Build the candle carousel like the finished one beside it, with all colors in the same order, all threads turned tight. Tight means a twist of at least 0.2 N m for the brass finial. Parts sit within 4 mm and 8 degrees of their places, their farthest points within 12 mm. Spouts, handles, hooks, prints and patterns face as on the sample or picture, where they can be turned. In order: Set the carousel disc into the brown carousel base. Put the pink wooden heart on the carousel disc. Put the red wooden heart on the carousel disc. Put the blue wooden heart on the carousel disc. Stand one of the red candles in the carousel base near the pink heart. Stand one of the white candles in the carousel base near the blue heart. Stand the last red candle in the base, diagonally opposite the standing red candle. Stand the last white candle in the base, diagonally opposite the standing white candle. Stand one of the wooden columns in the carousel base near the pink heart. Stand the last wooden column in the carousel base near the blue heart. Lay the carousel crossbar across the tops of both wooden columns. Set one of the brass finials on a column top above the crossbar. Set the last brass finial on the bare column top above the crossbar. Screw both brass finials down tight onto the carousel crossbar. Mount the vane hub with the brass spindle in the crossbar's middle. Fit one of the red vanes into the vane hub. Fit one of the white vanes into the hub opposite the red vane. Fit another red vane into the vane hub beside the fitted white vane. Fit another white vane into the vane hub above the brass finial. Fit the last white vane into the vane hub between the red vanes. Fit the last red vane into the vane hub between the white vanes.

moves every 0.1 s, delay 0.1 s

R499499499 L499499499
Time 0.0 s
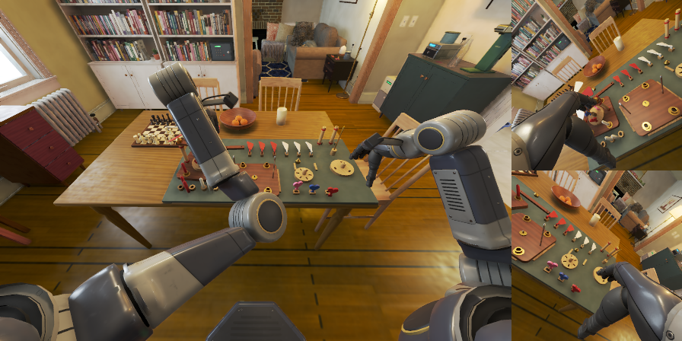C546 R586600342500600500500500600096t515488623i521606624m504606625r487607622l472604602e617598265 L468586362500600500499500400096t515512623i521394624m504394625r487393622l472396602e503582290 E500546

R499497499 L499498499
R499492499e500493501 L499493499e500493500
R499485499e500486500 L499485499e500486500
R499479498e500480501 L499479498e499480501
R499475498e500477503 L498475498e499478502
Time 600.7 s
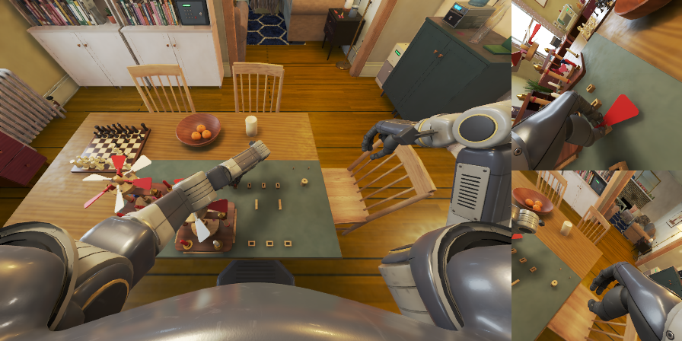C558 R588602325500600500483500598015t515532624i524561625m506562625r490540566l479539560e614606250 L478686345498598479600502501003t515464625i524447627m506446626r490460566l479461560e461611297 E500558

Lt502483494i498508496m500506496r500500497l501500497
Lt502482493i498508496m500508496r500500497l501500497
Lt502482493i498509496r500500497l501500497
Lt502483494m499508496r500500497l501500497
Li498510497r500500497
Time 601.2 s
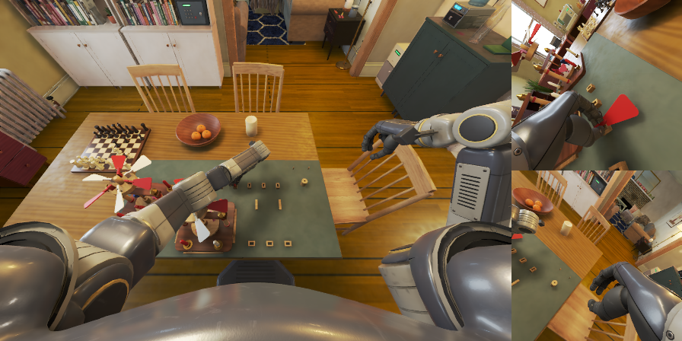C558 R588602325500600500483500598015t515532624i524561625m506562625r490540566l479539560e614607250 L478686344498598479600502501001t515462624i524447625m507446625r490460562l479461556e461611296 E500558

L499497499r500500497l500500498
L499494499
L499491499r500499497l500499498
L499488499
L499485499
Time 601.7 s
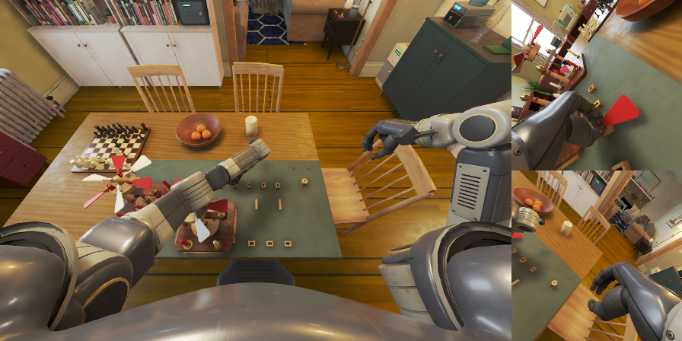C558 R588602325500600500483500598015t515532624i524561625m506562625r490540566l479539560e614607250 L478684344498598480600502501001t515462624i524447626m506446625r491460558l479460553e460611296 E500558

L499485499r499499499l500499499
L499490499
hold
Lr500498499l500499499
hold
L499499499500501500500
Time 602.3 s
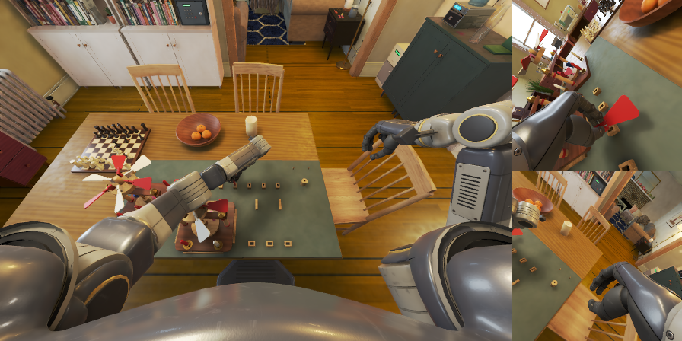C558 R588602325500600500483500598015t515532624i524561625m506562625r490540566l479539560e614607250 L478679344498598479600502501001t515462624i524447626m506446625r490458556l478459551e458611297 E500558

L499493498501506500500
L499487498501511499500e484503499
L499480499500515499500
L499474499500517499500
L500470499500518499500
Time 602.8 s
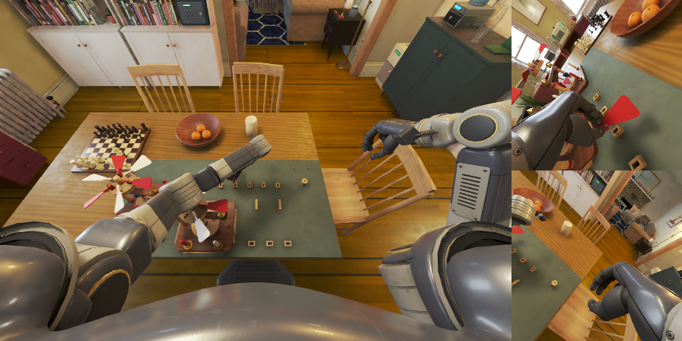C558 R588602325500600500483500598015t515532624i524561625m506562625r490540566l479539560e614606250 L478672344495598481598502483001t515462624i524447626m506446625r490457556l478458551e452612296 E500558

L500468499500519499500
L500467499500519499500e479490507
L500467499500519499500e474478516
L499467499500519499500e474474518
L498468499500518499500e478477513
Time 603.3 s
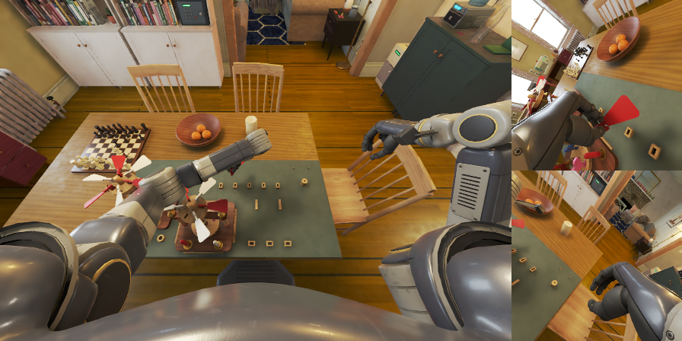C558 R588602325500600500483500598015t515532624i524561625m506562625r490540566l479539560e614606250 L478655345490598484586500449001t515462624i524447626m506446625r490457556l478458551e440608299 E500558

L499468498500518500500e481480509
L500467498500519499500e483483507
L500467499500519499500e484485505
L499467499500518499500e485484504
L499467499500518499500e486483504
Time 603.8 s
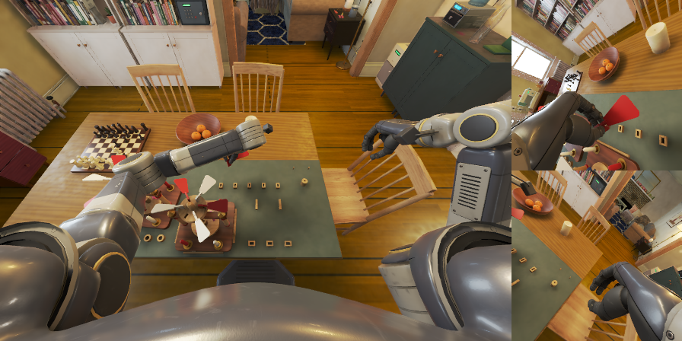C558 R588602325500600500483500598015t515532624i524561625m506562625r490540566l479539560e614606250 L478637344486598488563500422001t515462624i524447626m506446625r490457556l478458551e429598304 E500558

L499468499500519499500e484483503
L499468498500519499500
L499467499500518499500t503483494i497510496e483477503
L499466499500518499500e479467504
L499467499500519499500e478460503
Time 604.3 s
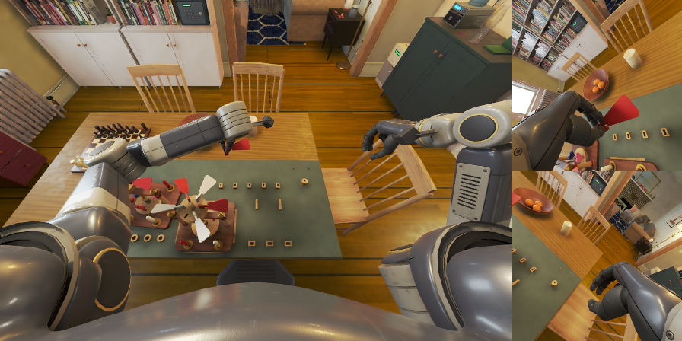C558 R588602325500600500483500598015t515532624i524561625m506562625r490540566l479539560e614607250 L478619344485599494532499405001t515462624i524447626m506446625r490457556l478458551e420588305 E500558

L499467498500519499500e480468499
L499467497500518499500e483479496
L497468494500518498500e482487492
L495470490500519498500e480491489
L491474484501519499500e479494486
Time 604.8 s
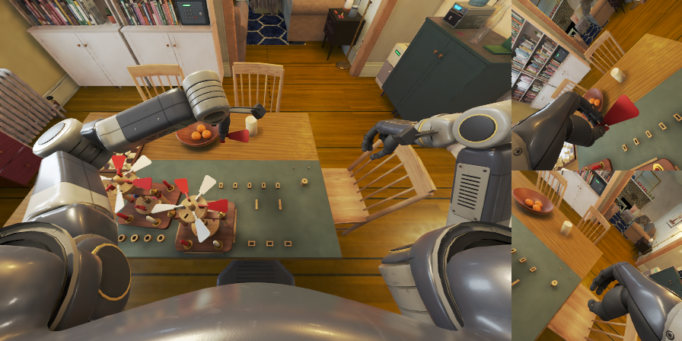C558 R588602325500600500483500598015t515532624i524561625m506562625r490540566l479539560e614607250 L477602343485599499497499400001t515462624i524447626m506446625r490457556l478458551e410573304 E500558

L488479478501518499500e477499482
L485486474500518499500e475505477
L484492472500519499500e473510472
L483497471500519499500
L484499470499519499500
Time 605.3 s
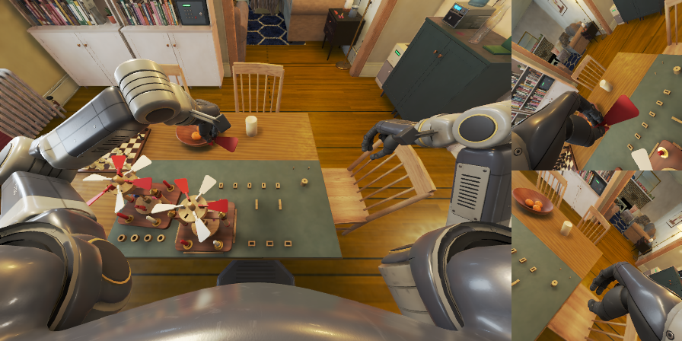C558 R588602325500600500483500598015t515532624i524561625m506562625r490540566l479539560e614607250 L470593331487599505462500408001t515462624i524447626m506446625r490457556l478458551e397573293 E500558

L484500470499518499500
L484500470500518499500
L484500470500519499500
L483499470500519499500
L483499471500519499500
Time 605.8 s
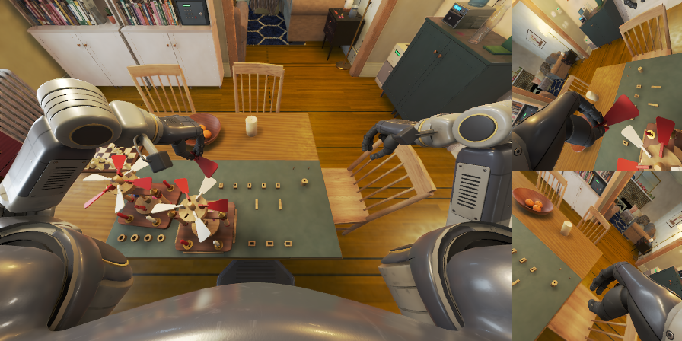C558 R588602325500600500483500598015t515532624i524561625m506562625r490540566l479539560e614607250 L462593315492599509432501427001t515462624i524447626m506446625r490457556l478458551e387584273 E500558

L484500471500519500500e496518465
L484500470500519500500e498516467
L484501470499519499500e502518469
L484503471499519499500e503516469
L484506472500519500500e502510465
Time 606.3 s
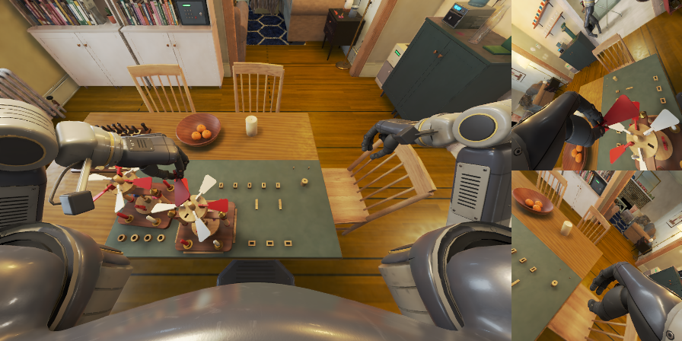C558 R588602325500600500483500598015t515532624i524561625m506562625r490540566l479539560e614606251 L453593300497599512411503455001t515462624i524447626m506446625r490457556l478458551e385595254 E500558

L485512474500519500500e507514467
L487519477499519500500e514522474
L491525484499519499500e517523479
L495529490500519499500e513515480
L497531495500519500500e508508484
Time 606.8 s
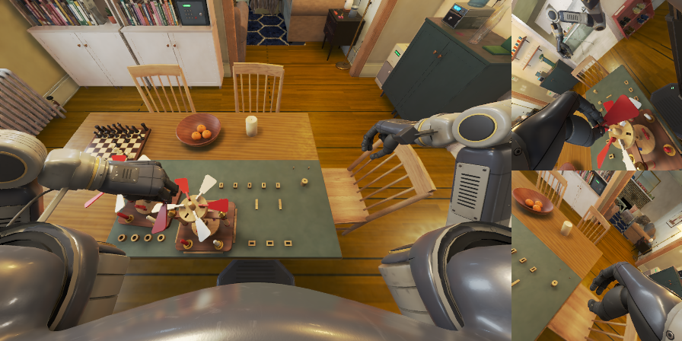C558 R588602325500600500483500598015t515532624i524561625m506562625r490540566l479539560e614606251 L447603289503599512401505489001t515462624i524447626m506446625r490457556l478458551e391606238 E500558

L498531498500519500500e502500488
L499531499500519500500e495492491
L499530499501518500500e490486493
L499525499501518499500e490486500
L499520499501518499500e489485507
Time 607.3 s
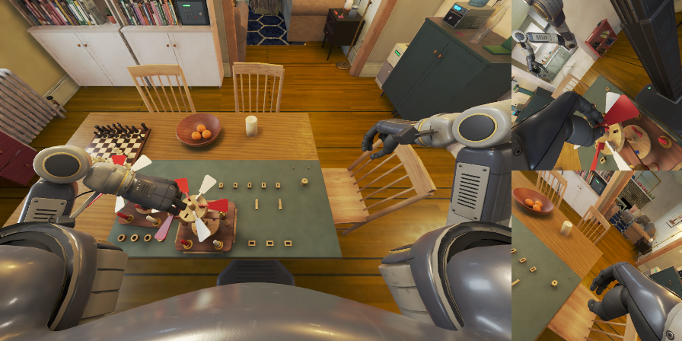C558 R588602325500600500483500598015t515532624i524561625m506562625r490540566l479539560e614606251 L447620288508599510403505524001t515462624i524447626m506446625r490457556l478458551e391604231 E500558

L500514499500515499500e488484509
L499510500499511499500e492490509
L498506501496506496500e497497508
L497503502491502492500e496495508
L496503503489500491500e493491509
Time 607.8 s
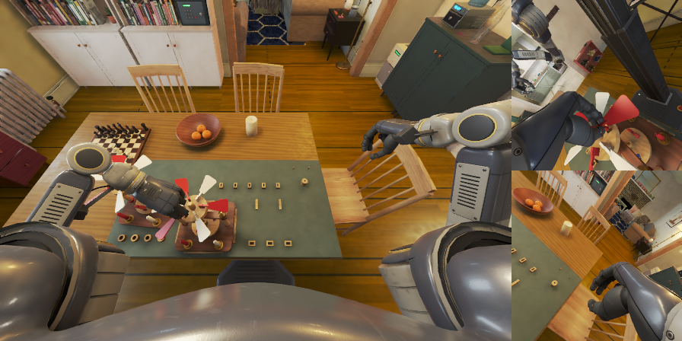C558 R588602325500600500483500598015t515532624i524561625m506562625r490540566l479539560e614606251 L446627288515599503411512544001t515462624i524447626m506446625r490457556l478458551e387599234 E500558

L495503504488499491500e495493510
L495503503488499491500e496494511
L496503503488500490500e495492512
L496504503489500490500e497495513
L496503503490500492500e498496512
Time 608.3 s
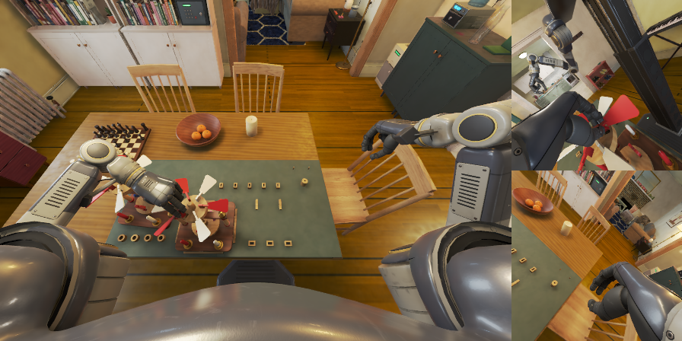C558 R588602325500600500483500598015t515532624i524561625m506562625r490540566l479539560e614606251 L444628289533593481415537537001t515462624i524447626m506446625r490457556l478458551e384595240 E500558

L498502501493500495500e499497509
hold
Lm499507497
hold
hold
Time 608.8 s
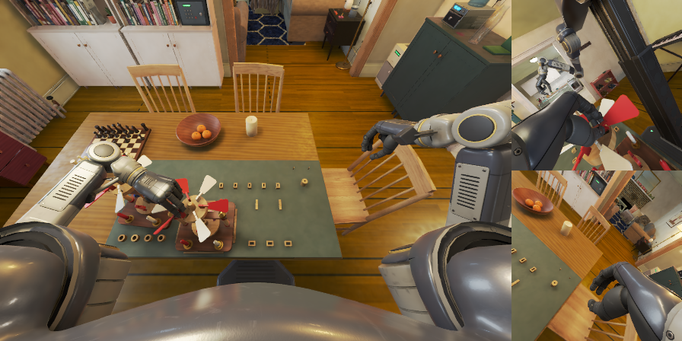C558 R588602325500600500483500598015t515532624i524561625m506562625r490540566l479539560e614607250 L444629290538589474418546534001t515462624i524447626m506446625r490457556l478458551e383594243 E500558

hold
hold
L501500499
L501500499
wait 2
L501502499501500500500t503480492i497512495m500508496
L503505500t503479492
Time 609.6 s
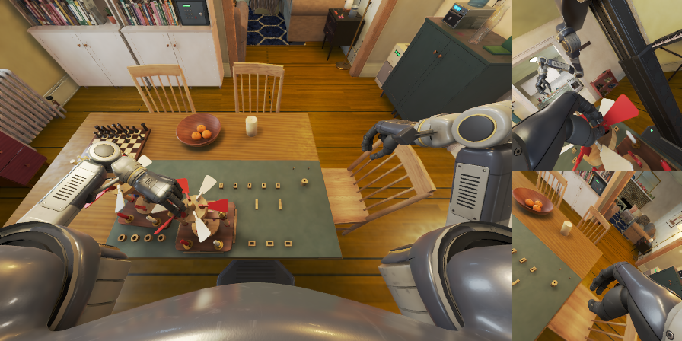C558 R588602325500600500483500598015t515532624i524561625m506562625r490540566l479539560e614607250 L444629290538589474418545534001t515462624i524447626m506446625r490457556l478458551e383594243 E500558

L503505499501500499500m500509496
L501503499
L499501500
hold
L499500501500502500500
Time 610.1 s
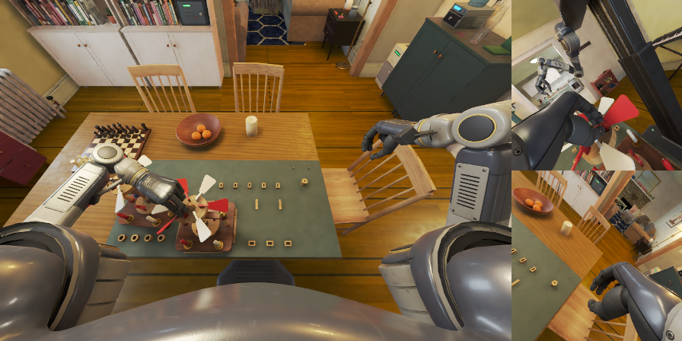C558 R588602325500600500483500598015t515532624i524561625m506562625r490540566l479539560e614607250 L445631290539589475418546534001t515462624i523447626m507446625r490457556l478458551e384595243 E500558

L500500502500504500500
L500500502501504501500
L501499501502503503500
L502499498504502505500
L503499497506502507500
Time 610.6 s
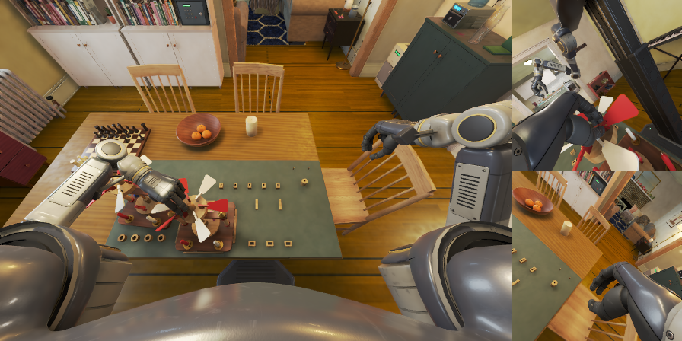C558 R588602325500600500483500598015t515532624i524561625m506562625r490540566l479539560e614607250 L445631291536590474419544539001t515462624i523447626m507446626r490457556l478458551e384594247 E500558

L502499497
hold
L500500499501500500500
hold
Li498512495m498510495
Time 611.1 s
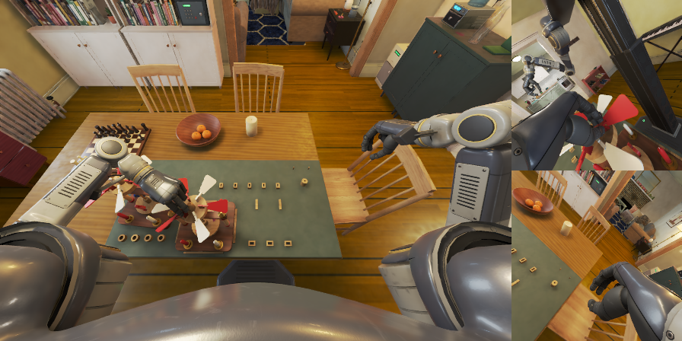C558 R588602325500600500483500598015t515532624i524561625m506562625r490540566l479539560e614607250 L445631291530593479417536543001t515462624i523447626m507446626r490457556l478458551e383593246 E500558

hold
L502500498503499504500
L503499496507497507500i497511495m500508495e496493492
L503499495509497508500e496492489
L503499495509498507500e498495490
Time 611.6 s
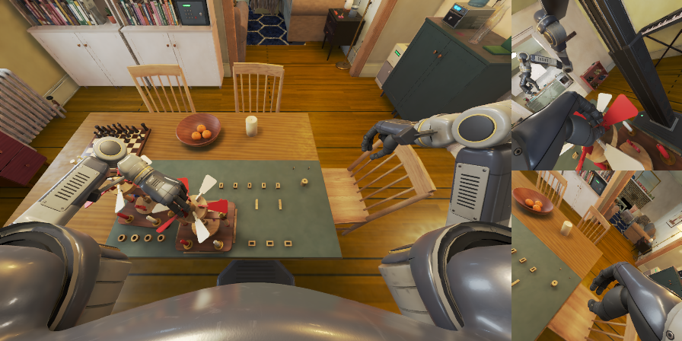C558 R588602325500600500483500598015t515532624i524561625m506562625r490540566l479539560e614606250 L446631291525595484415530543001t515462624i524447626m505446625r490457556l478458551e382592244 E500558

L502500495510499505500e499497487
L501500494511500504500
L501500494511500502500
L501501495511500501500
L500502495510500499500
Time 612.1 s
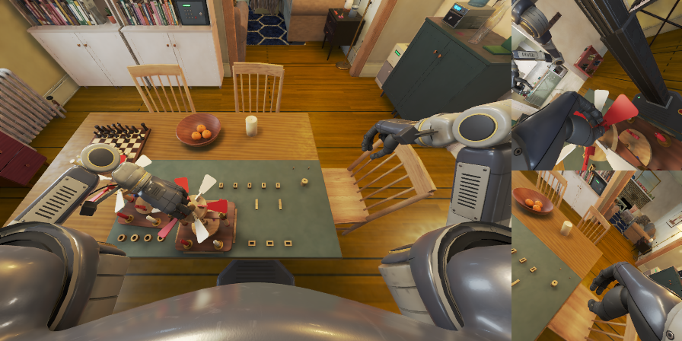C558 R588602325500600500483500598015t515532624i524561625m506562625r490540566l479539560e614606251 L447631289516599503412513546001t515462624i524447626m505446625r490457556l478458551e382590236 E500558

L499503495509500498500
L499503496507500498500
L499503496505499498500
L499503497503499498500
L499503498
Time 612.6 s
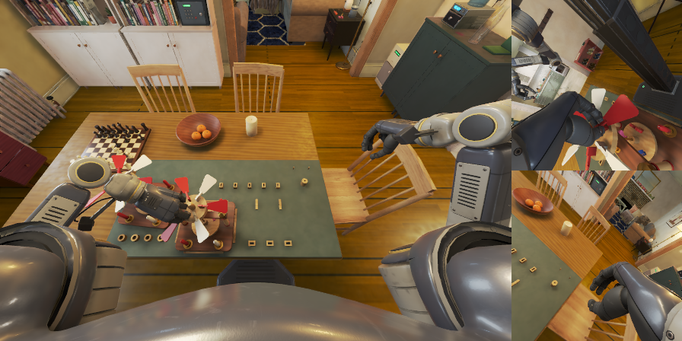C558 R588602325500600500483500598015t515532624i524561625m506562625r490540566l479539560e614606251 L446632288519597518412508547001t515462624i524447626m505446625r490457556l478458551e385593226 E500558

hold
L500502499500500500500
hold
hold
L500501500499500499500t503476489i497514494m500510495
